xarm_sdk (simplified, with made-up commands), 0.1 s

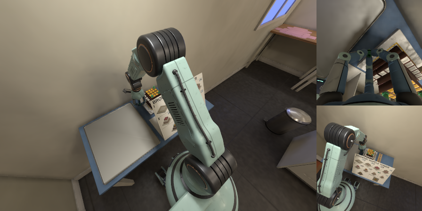R 510 -15 68, 0 0 -100, 24 -97 0, 9, tips 0 -13 146, 11 6 146, -11 6 146. Base. Camera 32 166 700, 48 -36 -80, -60 -80 0
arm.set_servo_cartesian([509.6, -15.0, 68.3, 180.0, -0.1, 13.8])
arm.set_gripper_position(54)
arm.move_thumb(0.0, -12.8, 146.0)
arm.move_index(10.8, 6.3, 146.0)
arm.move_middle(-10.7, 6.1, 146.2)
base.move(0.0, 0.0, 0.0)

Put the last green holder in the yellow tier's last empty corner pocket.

arm.set_servo_cartesian([513.6, -28.1, 123.3, 179.7, 0.2, 15.8])
arm.set_gripper_position(0)
arm.move_thumb(0.0, -9.7, 144.5)
arm.move_index(6.3, 3.9, 143.7)
arm.move_middle(-6.2, 3.7, 143.8)
